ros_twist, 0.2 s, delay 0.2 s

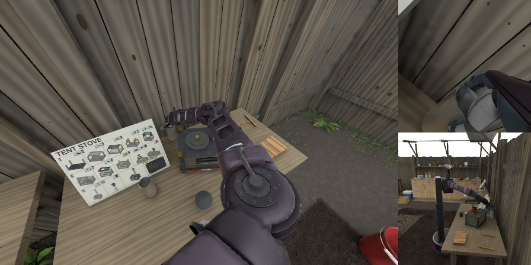R 620 -432 853, 14 -6 -99, 91 -38 16, 48, tips 13 8 105, 20 70 105, 6 69 105, -8 34 48, -18 34 44. Base. Head -52 46. Camera 102 -67 1434, 43 -55 -72, -79 -62 0

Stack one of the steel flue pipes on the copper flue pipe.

twist: {linear: {x: -0.002, y: 0.001, z: 0.276}, angular: {x: 0.00, y: 0.00, z: 0.00}}
gripper: {position: 0.034}
thumb: {thumb_x: 0.000, thumb_y: 0.000, thumb_z: 0.000}
index: {index_x: 0.000, index_y: 0.000, index_z: 0.000}
middle: {middle_x: 0.000, middle_y: 0.000, middle_z: 0.000}
ring: {ring_x: 0.000, ring_y: 0.000, ring_z: 0.000}
little: {little_x: 0.000, little_y: 0.000, little_z: 0.000}
cmd_vel: {linear: {x: 0.000, y: 0.000}, angular: {z: 0.00}}
head: {pan: 0.00, tilt: 0.00}
